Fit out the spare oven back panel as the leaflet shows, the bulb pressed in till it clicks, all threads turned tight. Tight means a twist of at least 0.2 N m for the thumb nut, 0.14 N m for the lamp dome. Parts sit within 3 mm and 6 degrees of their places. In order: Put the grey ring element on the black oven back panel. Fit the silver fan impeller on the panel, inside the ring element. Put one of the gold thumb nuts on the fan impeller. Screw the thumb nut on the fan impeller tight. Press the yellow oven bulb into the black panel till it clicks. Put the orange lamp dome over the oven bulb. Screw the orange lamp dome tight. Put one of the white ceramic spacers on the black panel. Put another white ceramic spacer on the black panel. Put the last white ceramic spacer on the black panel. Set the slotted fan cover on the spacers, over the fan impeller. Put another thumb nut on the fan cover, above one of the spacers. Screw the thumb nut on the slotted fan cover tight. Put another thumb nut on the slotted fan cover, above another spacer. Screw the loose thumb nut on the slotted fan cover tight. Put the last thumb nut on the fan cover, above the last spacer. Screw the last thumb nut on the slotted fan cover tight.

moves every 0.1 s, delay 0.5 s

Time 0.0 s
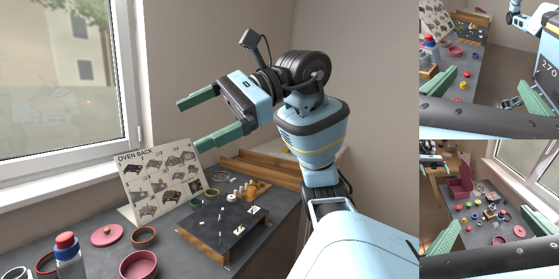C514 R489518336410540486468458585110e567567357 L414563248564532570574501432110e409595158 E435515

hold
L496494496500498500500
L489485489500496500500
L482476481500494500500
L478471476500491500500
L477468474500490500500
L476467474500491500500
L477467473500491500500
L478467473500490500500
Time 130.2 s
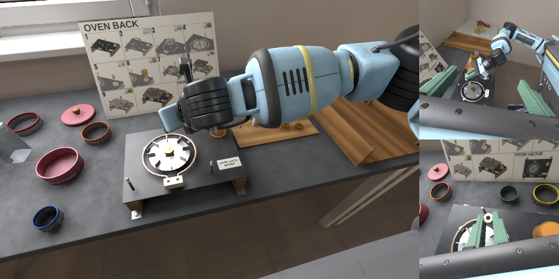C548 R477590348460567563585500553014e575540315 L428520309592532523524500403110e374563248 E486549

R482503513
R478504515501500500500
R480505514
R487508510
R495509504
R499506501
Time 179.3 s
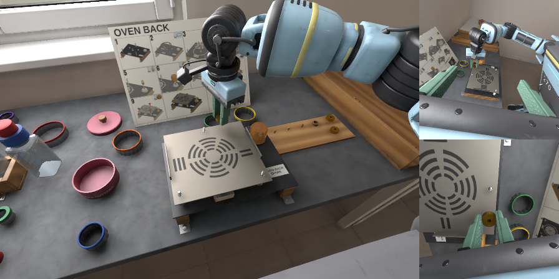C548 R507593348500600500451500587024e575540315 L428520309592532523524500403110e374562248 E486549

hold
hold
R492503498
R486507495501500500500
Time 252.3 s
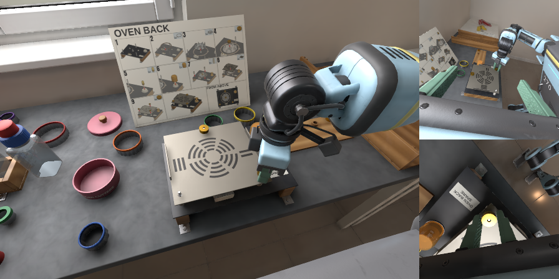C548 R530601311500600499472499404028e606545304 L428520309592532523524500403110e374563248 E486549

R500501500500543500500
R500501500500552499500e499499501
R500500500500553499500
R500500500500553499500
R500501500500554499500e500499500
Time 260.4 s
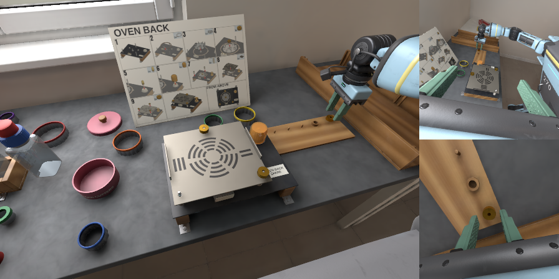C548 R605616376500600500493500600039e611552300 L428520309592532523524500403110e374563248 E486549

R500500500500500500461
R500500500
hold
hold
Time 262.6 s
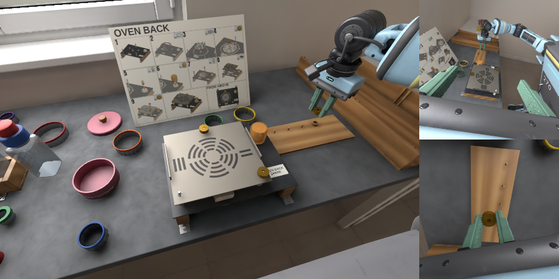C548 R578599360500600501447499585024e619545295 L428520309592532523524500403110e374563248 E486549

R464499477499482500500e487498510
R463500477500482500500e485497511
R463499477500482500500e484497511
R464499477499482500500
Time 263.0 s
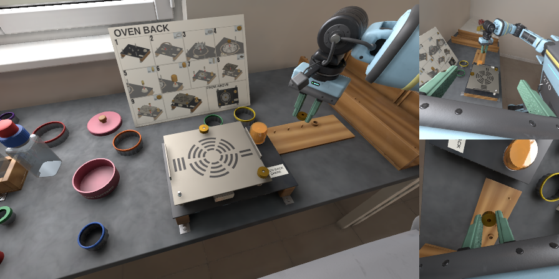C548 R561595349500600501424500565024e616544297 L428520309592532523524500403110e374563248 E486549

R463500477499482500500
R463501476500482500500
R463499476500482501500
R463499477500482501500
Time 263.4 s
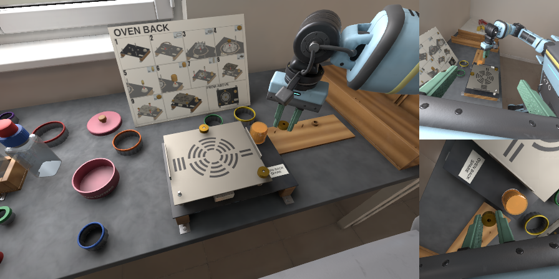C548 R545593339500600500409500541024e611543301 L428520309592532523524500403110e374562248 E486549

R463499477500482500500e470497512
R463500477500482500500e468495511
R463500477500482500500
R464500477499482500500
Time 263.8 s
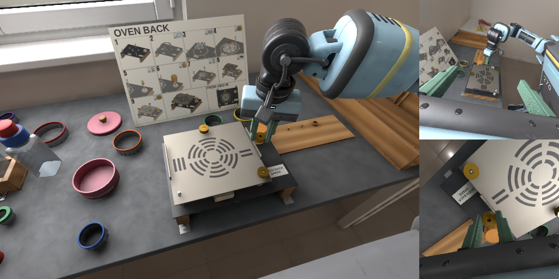C548 R528594329501600500401501514024e601543307 L428520309592532523524500403110e374563248 E486549

R464499477499482500500
R465499478500482501500
R468500480500482501500
R472501483500483500500
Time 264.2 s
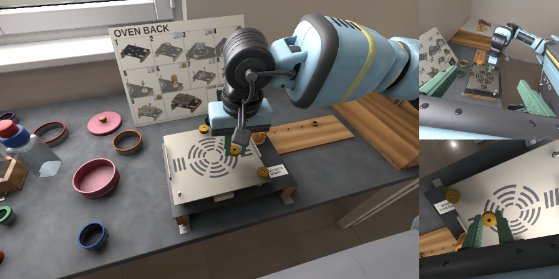C548 R512594319500600500401500487024e588542312 L428520309592532523524500403110e374563248 E486549

R477502486500489500500
R483502489500495500500
R491502494500498501500
R497501498
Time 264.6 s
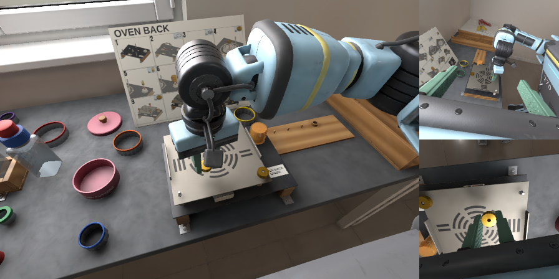C548 R496594309500600500408500460024e572543315 L428520309592532523524500403110e374563248 E486549

hold
hold
R498504494500500499500
R497508488
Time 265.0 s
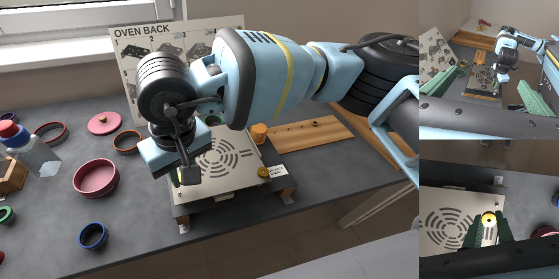C548 R485594303501600500417500444024e560543316 L428520309592532523524500403110e374563248 E486549

R498510490
R499509496
R500506499
hold
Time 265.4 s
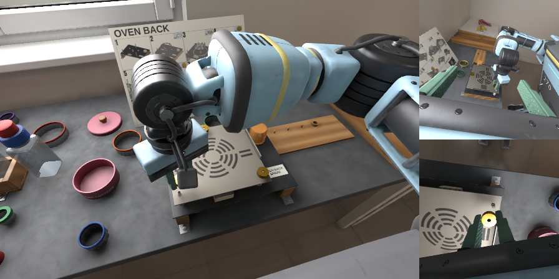C548 R484595303500600500417500444024e560543316 L428520309592532523524500403110e374563248 E486549

hold
hold
R501501501
R500503501
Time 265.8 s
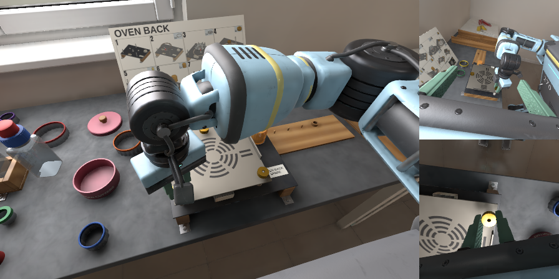C548 R483598299501600500417501444024e558545316 L428520309592532523524500403110e374563248 E486549

R500505500
R500505500
R500503500
R500500500
hold
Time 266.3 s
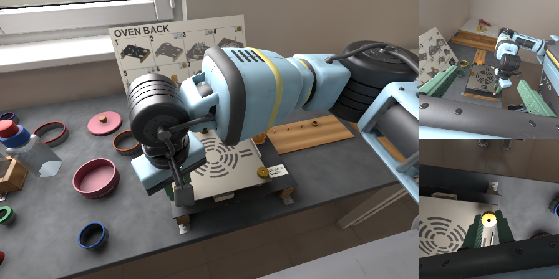C548 R484599299501600500417501444024e558546316 L428520309592532523524500403110e374563248 E486549

hold
hold
hold
hold
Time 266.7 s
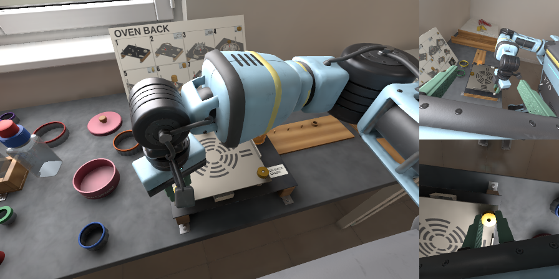C548 R483600299501600500417501444024e558547316 L428520309592532523524500403110e374563248 E486549

R500500500500522499500
R500500501501544499500
R500500501501551499500
R501500500501551500500
R501500500501552500500
R500500500501552499500e499498500
R500500500501551500500
R500500500501551500500
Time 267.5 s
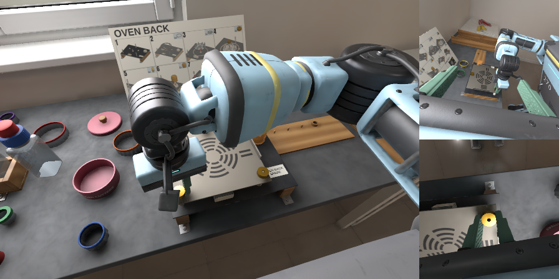C548 R483601299501600500404501473023e558547316 L428520309592532523524500403110e374563248 E486549

R500500501501552500500
R500500501501552500500
R500500501501552500500e500498500
R500500501501552500500
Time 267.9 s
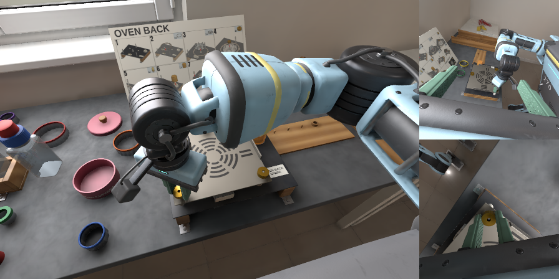C548 R484601299501600500413501549023e558547316 L428520309592532523524500403110e374563248 E486549

R500500501501552500500
R500500501502552499500
R500500501502551499500
R500500501501552499500e499497500
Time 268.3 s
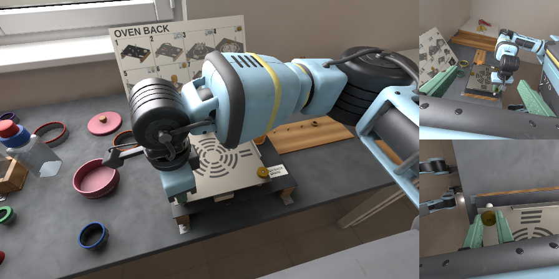C548 R484601299501600500473501596023e558548316 L428520309592532523524500403110e374563248 E486549

R501500501501552499500
R501500501502552499500
R501500501501552499500
R501500501501552499500
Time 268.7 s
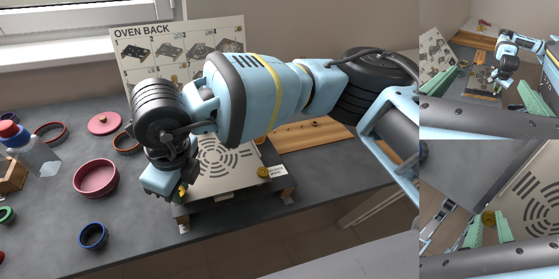C548 R484601299501600499548500587023e558548316 L428520309592532523524500403110e374563248 E486549

R501500501501551499500
R501500501501552499500
R501500501501552499500e499497500
R501500501501548499500
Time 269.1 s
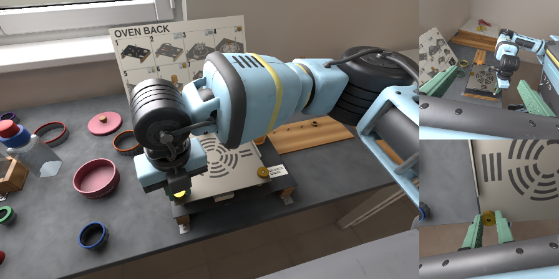C548 R484601299500600500596500528023e558548316 L428521309592532523524500403110e374563248 E486549

R501500501500530499500
R501500501500511499500
hold
hold
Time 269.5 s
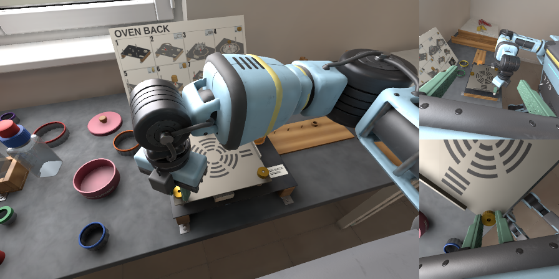C548 R484601299500600500588500452023e558549316 L428521309592532523524500403110e374563248 E486549

R501500500500500499512
hold
hold
R500500500500499500500
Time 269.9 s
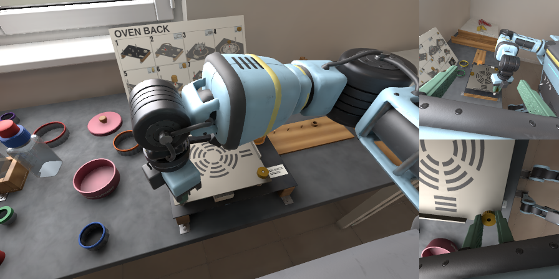C548 R483601299500600500557500417023e558548316 L428521309592532523524500403110e374563248 E486549

R500500500500496500500
R500500500500477500500
R500500500500457500500
R500500500499448500500
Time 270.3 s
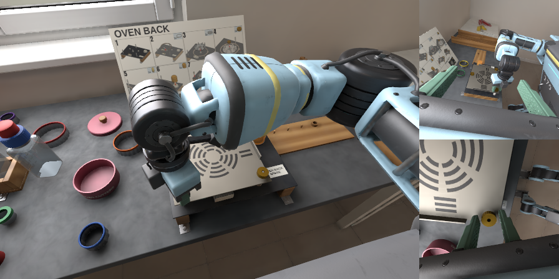C548 R484601299501600500556499417035e558548316 L428521309592532523524500403110e374563248 E486549

R500500500499446500500
R500500500499446500500
R500500500499447500500e502496501
R500500500499447501500
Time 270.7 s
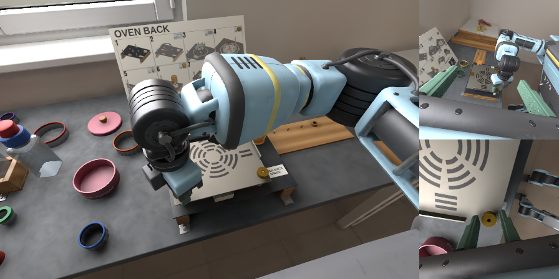C548 R484601299501600500568499427035e558548316 L428521309592532523524500403110e374563248 E486549

R500500500500446501500
R500500500500446500500
R500500500500446500500
R500500500499446500500
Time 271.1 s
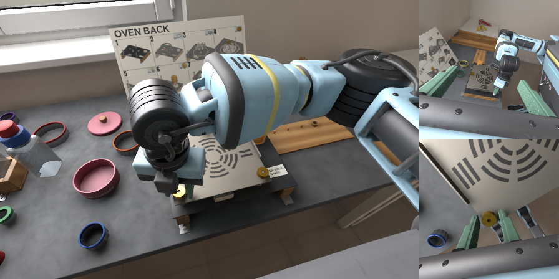C548 R484601299502600500600498498035e557548316 L428521309592532523524500403110e374563248 E486549

R500500500499447500500
R500500500499447500500e501497500
R500500500499446500500
R500500501499446500500
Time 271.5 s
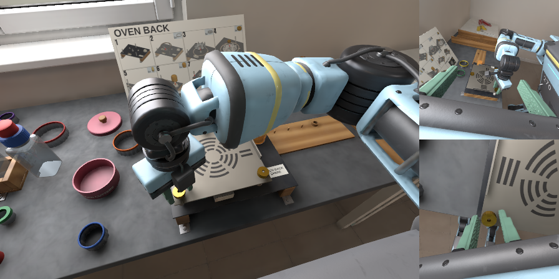C548 R484600299501600500570499571035e557547316 L428520309592532523524500403110e374563248 E486549

R500501500499446501500
R500500500500446501500
R501500500500447500500
R500500500499447500500
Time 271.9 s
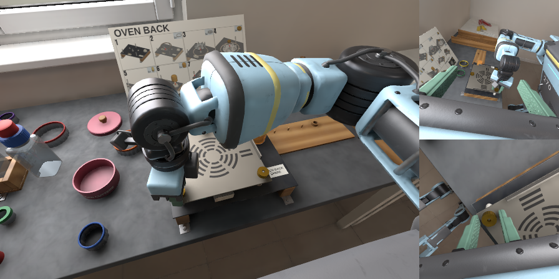C548 R484601299501600500497500600035e557547316 L428520309592532523524500403110e374563248 E486549

R500500500499446500500e500496500
R500500500499446500500
R500499500500446500500
R500500500499446500500
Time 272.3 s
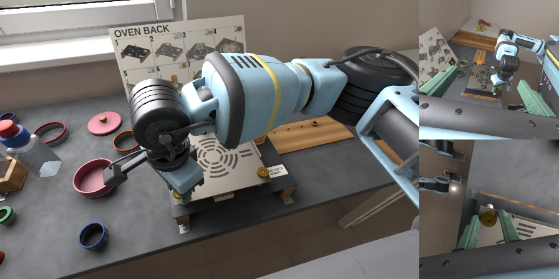C548 R484601299501600500425501566035e558548316 L428521309592532523524500403110e374563248 E486549

R500500500499446500500
R500500500499447500500
R500500500499447501500
R500500500499446501500
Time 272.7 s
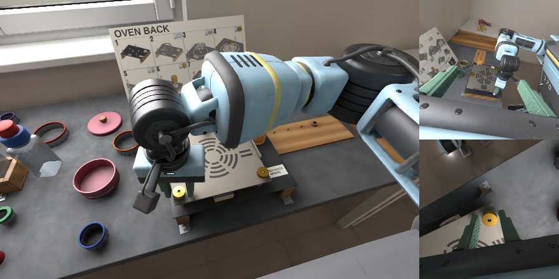C548 R484601299501600500400501491035e558547316 L428521309592532523524500403110e374563248 E486549

R500500500500450500500e499496500
R500500500500469500500
R500500500500489500500
hold
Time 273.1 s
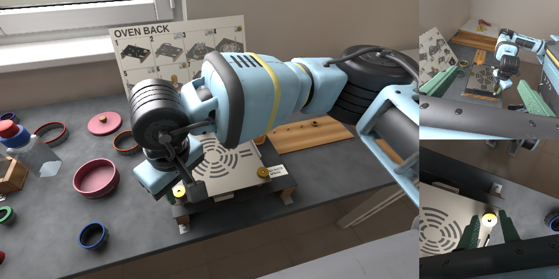C548 R484601299501600500438501421035e558547316 L428521309592532523524500403110e374563248 E486549

R500500500500500500465
hold
hold
hold
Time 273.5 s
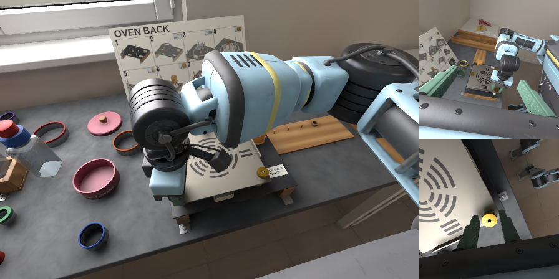C548 R484601299501600500501500400035e558547316 L428521309592532523524500403110e374563248 E486549

R500500501500504500500
R500500501501523500500
R500500501501543500500
R500500501501552500500
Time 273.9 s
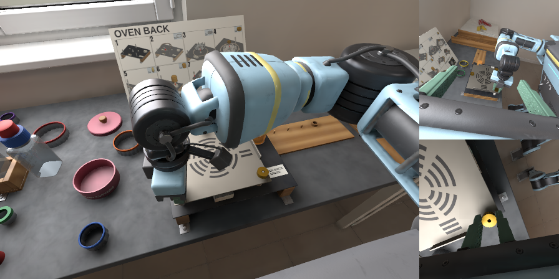C548 R484601299501600500503500400024e558547316 L428521309592532523524500403110e374563248 E486549

R500500501501554500500
R500500501501554499500
R500500501501554499500e498497500
R500500501501554499500
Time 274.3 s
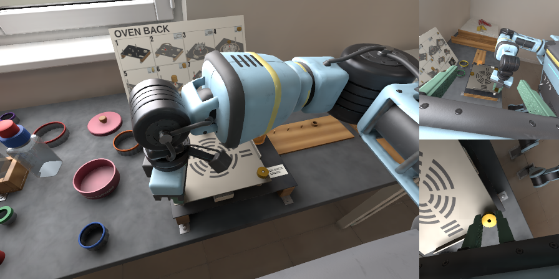C548 R484601299501600500488500401024e558547316 L428521309592532523524500403110e374563248 E486549

R500500502502554499500
R500500502502554499500
R501500502501554499500
R501500501501554499500
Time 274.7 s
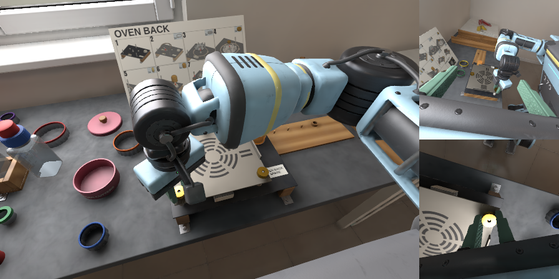C548 R484601299501600499421500439024e558548316 L428521309592532523524500403110e374563248 E486549

R501500501501554499500e500497500
R501500500501554499500
R500500501501553499500
R500500501501553499500
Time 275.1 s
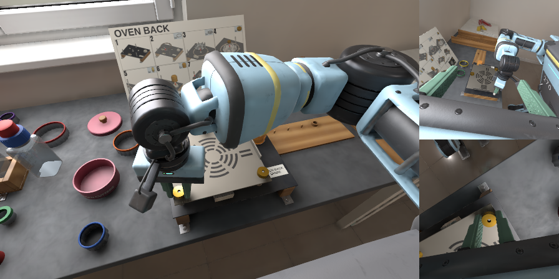C548 R483601299501600499401501516024e558547316 L428520309592532523524500403110e374563248 E486549

R500500501501554500500
R500500501501554500500
R500500501501554499500e499498500
R500500501501554499500
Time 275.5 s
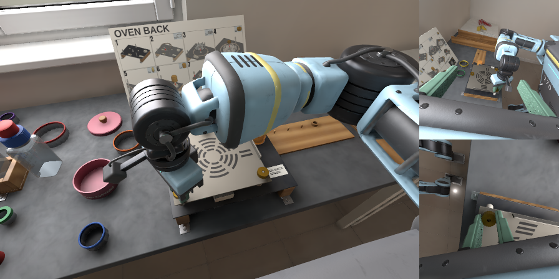C548 R484601299501600500444501583023e558547316 L428520309592532523524500403110e374563248 E486549

R500500501501554499500
R500500501501554500500
R500500501502554499500
R500500501502554499500
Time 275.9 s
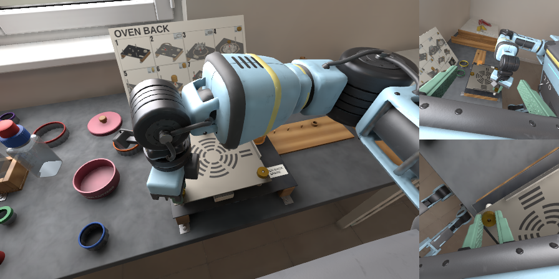C548 R484601299501600499521500598023e558548316 L428521309592532523524500403110e374563248 E486549

R500500501501553499500e499497500
R501500501501553499500
R501500501501554499500
R501500501501554499500
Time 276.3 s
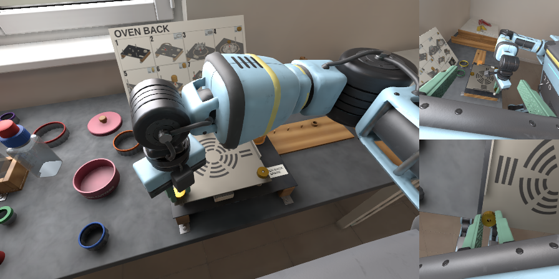C548 R484601299501600499586500551023e558548316 L428521309592532523524500403110e374563248 E486549

R501500501501550499500
R501500501501531499500
R501500501500511499500
R501500501500502499500
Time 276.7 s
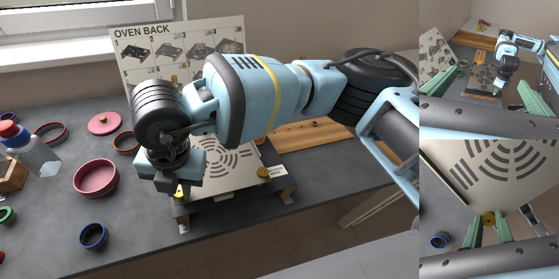C548 R483601299500600499596500473023e558548316 L428521309592532523524500403110e374563248 E486549

hold
R500500500500500500500
hold
hold
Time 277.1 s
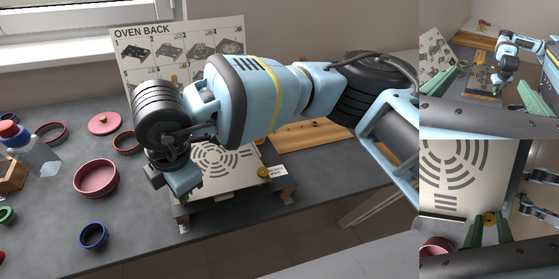C548 R484601299500600500559500419023e558549316 L428521309592532523524500403110e374563248 E486549

hold
R500500500500500500512
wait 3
R500500500500498500500
R501500500500481499500
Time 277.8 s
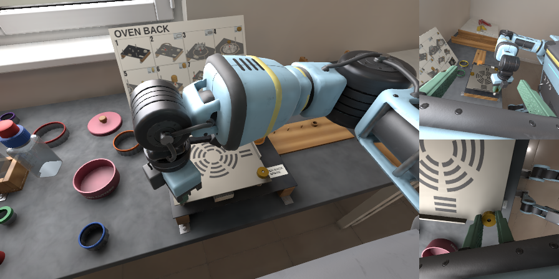C548 R483601299500600500557500418023e558549316 L428521309592532523524500403110e374563248 E486549

R501500501500460499500
R500500500500449500500
R500500500499447500500
R500500500499446500500
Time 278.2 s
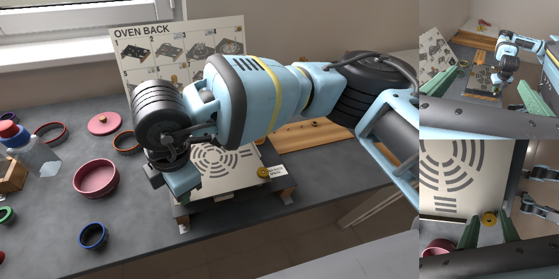C548 R483601299500600500557500418035e558549316 L428521309592532523524500403110e374563248 E486549

R500500500500446500500
R500500500500447500500e499496500
R500500500499447500500
R500500500499446500500
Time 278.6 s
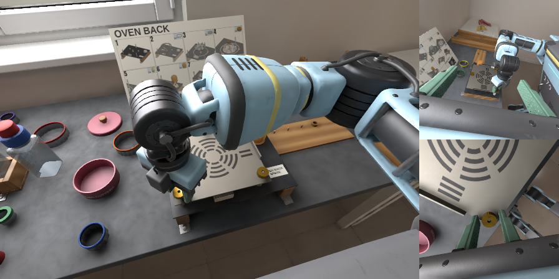C548 R484601299501600500589499455035e558549316 L428521309592532523524500403110e374563248 E486549

R500500500499446501500
R500500500499446501500
R500500500500447500500
R500500500500447500500
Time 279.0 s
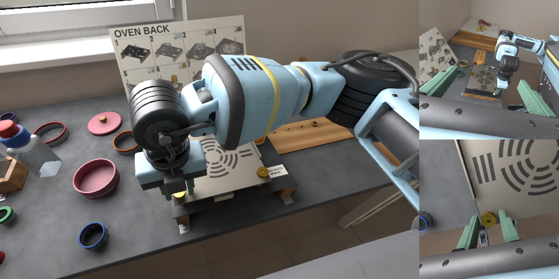C548 R484601299501600500594499534035e558548316 L428521309592532523524500403110e374563248 E486549

R500500500499446500500e500496500
R500500500499446500500
R500500500499447501500
R500500500499447501500
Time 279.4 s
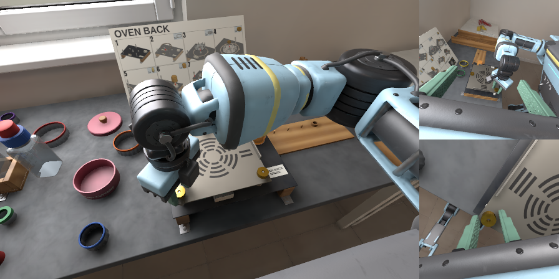C548 R484601299501600500540500592035e558549316 L428521309592532523524500403110e374563248 E486549

R500499501500446500500
R500500500500446500500
R500500500499446500500
R500500500499447500500
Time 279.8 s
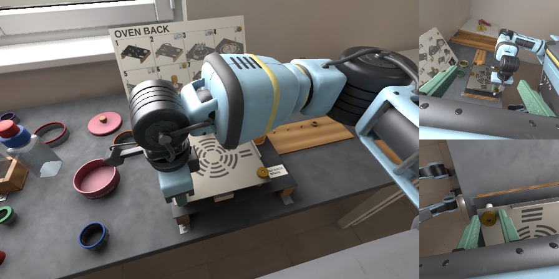C548 R484601299501600500460501592035e558548316 L428521309592532523524500403110e374563248 E486549

R500500500500447500500e499496500
R500500500500446500500
R500500500499446500500
R500500500499447500500
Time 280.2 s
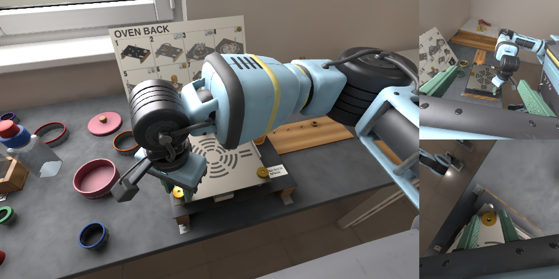C548 R484601299501600500406501534035e558548316 L428521309592532523524500403110e374563248 E486549

R500500500499447500500
R500500500499446500500
R500500500499448500500
R500500500500464500500
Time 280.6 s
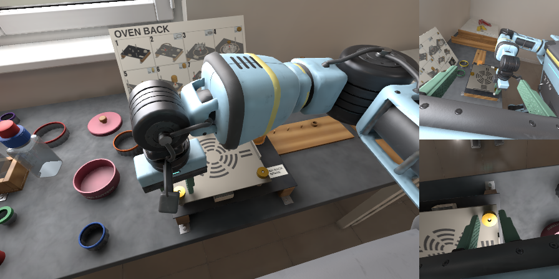C548 R484601299501600500410501455035e558547316 L428521309592532523524500403110e374563248 E486549

hold
hold
R500500500500500500465
hold
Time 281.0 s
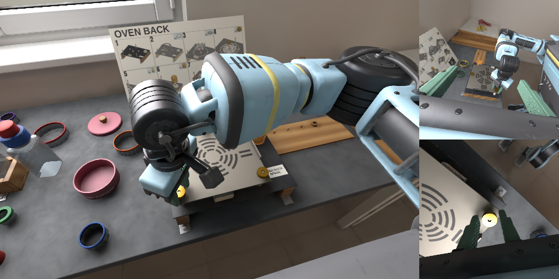C548 R484601299501600500471500404035e558548316 L428521309592532523524500403110e374563248 E486549

hold
hold
R500500501500502500500
R500500501500518500500e500496500
